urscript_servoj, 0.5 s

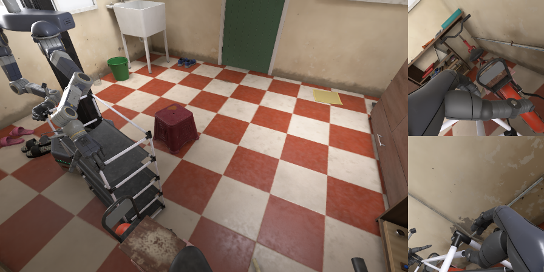R joints -40 4 -46 81 90 59 7, 311 221 716, 44 90 0, 90 -44 -1, 34, tips 15 22 124, 23 71 126, 6 72 126, -10 40 66, -21 39 60. L joints 59 70 -54 32 15 -49 46, 549 750 731, 10 22 -97, -39 -89 -24, 53, tips 92 1 98, 21 -67 125, 4 -67 125, -10 -41 66, -21 -39 60. Torso joints 391. Base. Camera 935 1320 1392, -71 -20 -67, -29 96 1
servoj([-0.7064, 0.0741, -0.7960, 1.4214, 1.5643, 1.0307, 0.1201]) # right
rq_move(164) # right
set_thumb([0.015, 0.022, 0.124]) # right
set_index([0.023, 0.071, 0.126]) # right
set_middle([0.006, 0.072, 0.126]) # right
set_ring([-0.010, 0.040, 0.066]) # right
set_little([-0.021, 0.039, 0.060]) # right
servoj([1.0262, 1.2136, -0.9501, 0.5577, 0.2672, -0.8503, 0.8111]) # left
rq_move(115) # left
set_thumb([0.092, 0.001, 0.098]) # left
set_index([0.021, -0.067, 0.125]) # left
set_middle([0.004, -0.067, 0.125]) # left
set_ring([-0.010, -0.041, 0.066]) # left
set_little([-0.021, -0.039, 0.060]) # left
set_torso([0.391])
set_base([0.000, 0.000, 0.0000])

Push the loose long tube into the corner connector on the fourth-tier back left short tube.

servoj([-0.7215, 0.1120, -0.7998, 1.3916, 1.5915, 1.0452, 0.1234]) # right
set_ring([-0.010, 0.040, 0.065]) # right
set_little([-0.021, 0.039, 0.059]) # right
servoj([1.0454, 1.1976, -0.9537, 0.6060, 0.2571, -0.8735, 0.8202]) # left
set_thumb([0.092, 0.000, 0.098]) # left
set_ring([-0.010, -0.041, 0.065]) # left
set_little([-0.022, -0.040, 0.060]) # left
